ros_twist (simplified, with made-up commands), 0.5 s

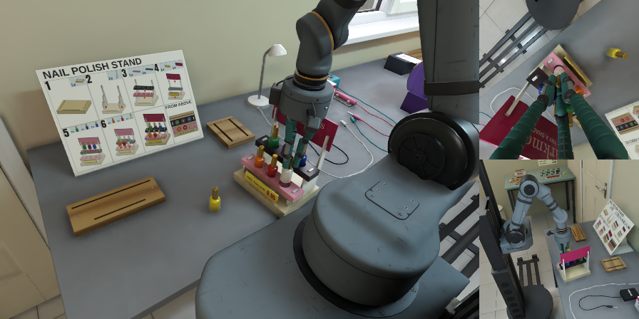R 339 -172 142, 0 0 -100, -14 99 0, 13. Base. Camera -16 258 582, 61 -47 -64, -56 -82 8

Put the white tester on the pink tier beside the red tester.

twist: {linear: {x: -0.001, y: -0.002, z: -0.013}, angular: {x: -0.01, y: -0.01, z: 0.00}}
gripper: {position: 0.006}
cmd_vel: {linear: {x: 0.000, y: 0.000}, angular: {z: 0.000}}
